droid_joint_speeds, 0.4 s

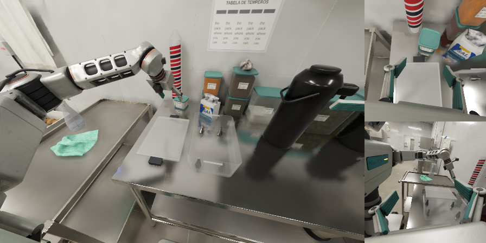R joints 26 35 28 123 -88 112 -83, 385 -272 316, 7 100 -7, 94 -4 34, 144. L joints 100 37 -83 95 -137 91 21, 720 192 183, 56 -12 -82, -20 -98 0, 101. Torso joints 248. Camera 150 17 486, 77 16 -62, 20 -98 0

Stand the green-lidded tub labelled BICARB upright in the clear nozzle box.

[0.00, 0.00, 0.00, 0.00, 0.00, 0.00, 0.00, 0.00, -0.03, -0.08, 0.00, -0.17, 0.01, -0.06, -0.05, 0.30, 0.000]
